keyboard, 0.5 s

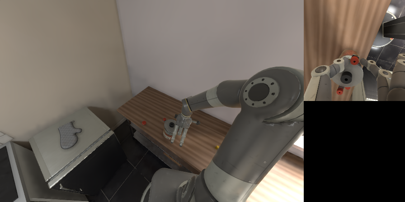R 220 703 411, 0 100 0, -41 0 -91, 33, tips 0 -29 176, 30 123 159, 0 27 178, -30 124 157. Base. Camera 882, 0 69 72, 100 0 0

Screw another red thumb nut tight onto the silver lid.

> s1 e13 x14 thumb 0 8 0 middle 0 -7 0
